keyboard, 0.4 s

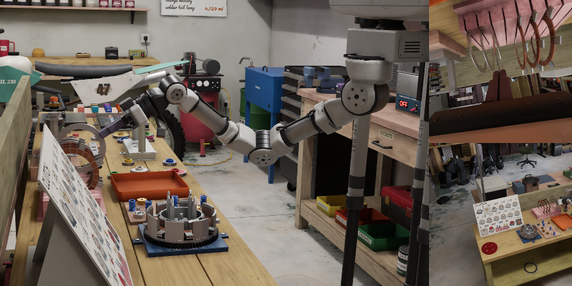R -293 336 1616, -83 52 -21, 25 1 -97, 1. Base. Camera 511, 1 22 98, 100 -2 0

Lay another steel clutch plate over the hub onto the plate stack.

> d85 r10 w19 i1 q1 j7 x1
